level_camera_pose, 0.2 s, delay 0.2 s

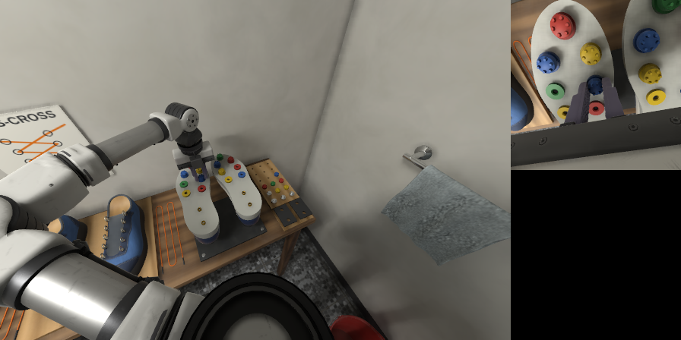R -188 467 424, 0 100 0, 91 0 42, 19. Base. Camera 639, 0 72 70, 100 0 0
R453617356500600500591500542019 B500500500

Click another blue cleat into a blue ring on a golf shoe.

R453616356500600500591500542033
